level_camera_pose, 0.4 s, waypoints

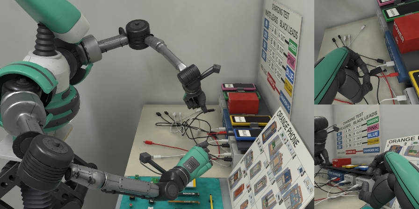R 112 583 1063, 22 41 89, 71 -69 14, 6, tips 17 31 106, 18 62 108, 6 43 74, -10 40 66, -21 39 60. L 174 578 1384, 38 93 -2, 14 -8 -99, 0, tips 17 -39 106, 19 -54 108, 7 -45 64, -10 -43 57, -22 -41 52. Base. Camera 714, -1 36 93, 100 2 0
R528646516522541589571431514006t500500500i500500500m500500500r500500500l500500500 L543645596538593498514492401000t500500500i500500500m500500500r500500500l500500500 B500500500

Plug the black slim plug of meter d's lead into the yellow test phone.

R528648517521541589571431515007m500500501r500499500 L549641586537593492499492400000t503480486i504519485l500499499
